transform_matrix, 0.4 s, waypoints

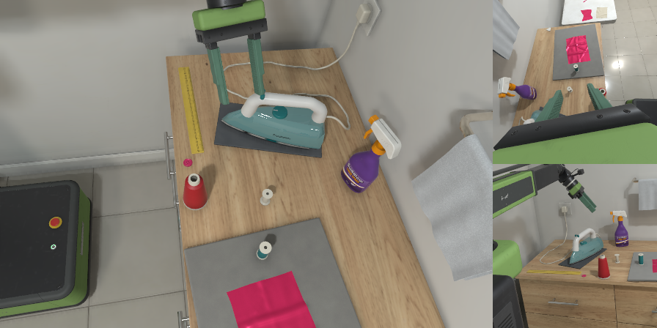R 848 -111 329, 13 -57 -81, -97 -23 0, 57. Camera 738 -515 813, 17 46 -87, 98 -17 10
matrix: 0.185 -0.974 0.133 0.848 -0.788 -0.228 -0.572 -0.111 0.588 0.002 -0.809 0.329; gripper: 0.057

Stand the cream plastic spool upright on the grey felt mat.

matrix: 0.451 -0.765 0.459 0.900 -0.534 -0.644 -0.548 -0.168 0.715 0.002 -0.699 0.358
